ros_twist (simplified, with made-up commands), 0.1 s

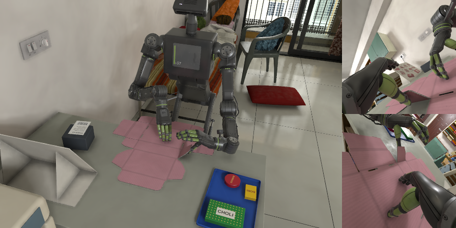R 449 6 796, 1 1 -100, 86 52 1, 93, tips 15 -8 124, 21 101 125, 4 100 124, -12 102 122, -28 101 104. L 580 137 863, 33 -83 -45, -16 41 -90, 96, tips 15 13 123, 21 -105 124, 4 -106 125, -13 -107 122, -28 -104 102. Base. Camera 1591 382 1703, -80 -25 -55, -31 95 3

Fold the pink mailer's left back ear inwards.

right_twist: {linear: {x: 0.000, y: 0.000, z: 0.000}, angular: {x: 0.00, y: 0.00, z: 0.00}}
right_gripper: {position: 0.093}
right_thumb: {thumb_x: 0.000, thumb_y: 0.000, thumb_z: 0.000}
right_index: {index_x: 0.000, index_y: 0.000, index_z: 0.000}
right_middle: {middle_x: 0.000, middle_y: 0.000, middle_z: 0.000}
right_ring: {ring_x: 0.000, ring_y: 0.000, ring_z: 0.000}
right_little: {little_x: 0.000, little_y: 0.000, little_z: 0.000}
left_twist: {linear: {x: 0.014, y: -0.173, z: 0.049}, angular: {x: 0.45, y: 0.21, z: 0.24}}
left_gripper: {position: 0.096}
left_thumb: {thumb_x: 0.000, thumb_y: 0.000, thumb_z: 0.000}
left_index: {index_x: 0.000, index_y: 0.000, index_z: 0.000}
left_middle: {middle_x: 0.000, middle_y: 0.000, middle_z: 0.000}
left_ring: {ring_x: 0.000, ring_y: 0.000, ring_z: 0.000}
left_little: {little_x: 0.000, little_y: 0.000, little_z: 0.000}
cmd_vel: {linear: {x: 0.000, y: 0.000}, angular: {z: 0.00}}
